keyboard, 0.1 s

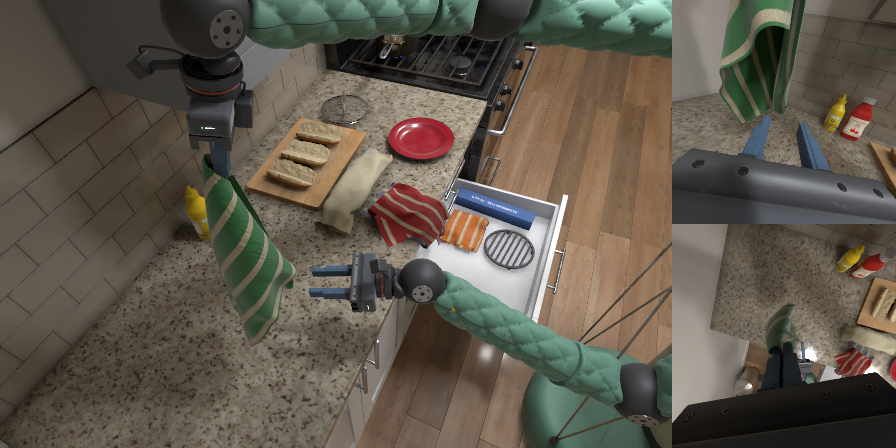R -190 393 446, -20 98 -1, -5 0 100, 2. L -100 742 472, -99 7 9, 9 0 100, 37. Base. Camera 1366, -6 76 64, 100 8 0

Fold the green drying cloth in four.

R> x2
